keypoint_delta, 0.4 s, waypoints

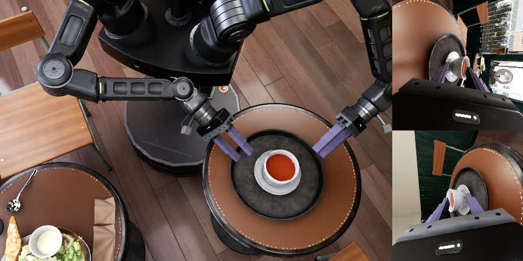R 138 1016 360, 69 43 -58, -55 84 -3, 50. L 374 1016 369, -68 47 -57, -55 -84 -4, 51. Camera 1124, 0 92 39, 100 0 0

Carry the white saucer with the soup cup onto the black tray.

done
